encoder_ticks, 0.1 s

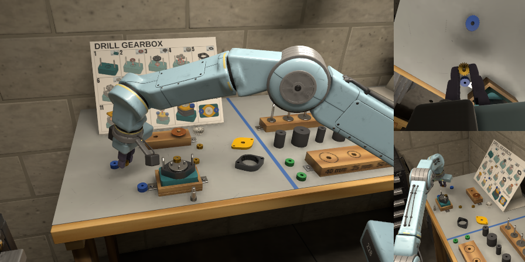R joints 6 57 3 53 -25 64 0, 787 -80 64, 26 -9 -96, -33 -94 0, 16. Torso joints 472. Base. Camera 505 486 506, 15 -85 -50, -98 -18 1
2122,2695,2079,2651,1769,2778,2047,16,472,0,0,2048

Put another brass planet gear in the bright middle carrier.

2080,2589,2011,2804,1782,2741,2233,0,472,0,0,2048
